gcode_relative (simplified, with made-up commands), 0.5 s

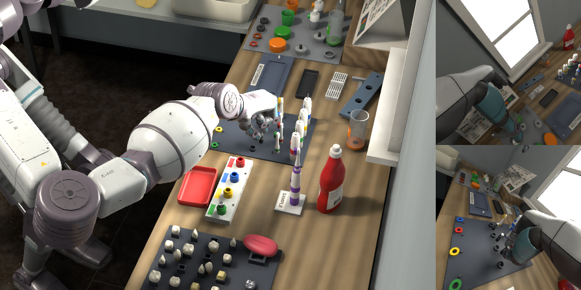R 601 247 45, 6 19 -98, 31 93 20, 0, tips 21 43 153, 25 69 154, 9 54 83. L 513 653 317, 0 0 -100, -100 0 0, 119, tips 21 13 152, 30 -130 154, 6 -130 154. Camera 1278 -934 1269, -41 60 -68, 83 55 -2

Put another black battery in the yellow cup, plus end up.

T1 G91 G1 X13.1 Y-72.8 Z34.3 A-1.4 B0.2 C-3.8 S0.2
T1 M100 (middle) 0.1 1.2 -4.4
